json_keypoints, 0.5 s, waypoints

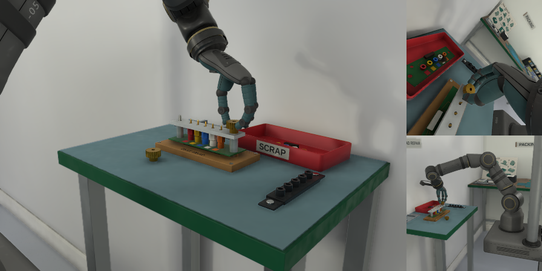R 492 18 74, 0 0 -100, -9 -100 0, 22, tips 14 21 105, 21 56 106, 5 56 105. Base. Camera 39 -319 206, 72 64 -27, 67 -74 0
{"arm": {"points": [491.8, 17.9, 193.9, 493.5, 39.0, 73.9, 489.6, -3.0, 73.9], "thumb": [13.7, 20.8, 104.6], "index": [20.8, 55.5, 105.7], "middle": [4.9, 55.6, 105.5]}, "base": [0.0, 0.0, 0.000]}

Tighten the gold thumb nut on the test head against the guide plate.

{"arm": {"points": [490.1, 18.4, 192.9, 466.3, 31.8, 73.0, 512.8, 4.8, 72.8], "thumb": [12.6, 15.4, 104.6], "index": [19.8, 61.9, 105.7], "middle": [4.9, 62.1, 105.5]}, "base": [0.1, -0.1, 0.000]}
